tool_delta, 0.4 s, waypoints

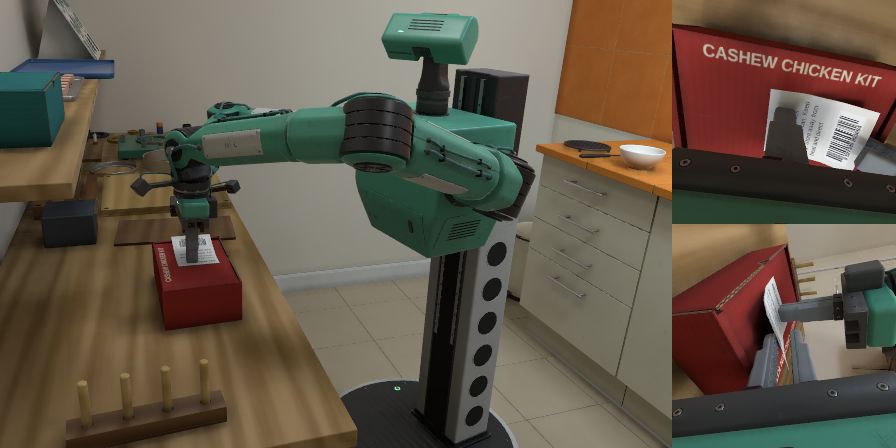R -274 434 1111, 19 26 -95, 4 -96 -26, 14. L -255 450 1028, -3 100 -2, -35 0 94, 0. Base. Camera 538, 1 34 94, 100 -4 0

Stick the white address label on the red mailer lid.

R499500494499501499500 L499500506500499500501 B500500500
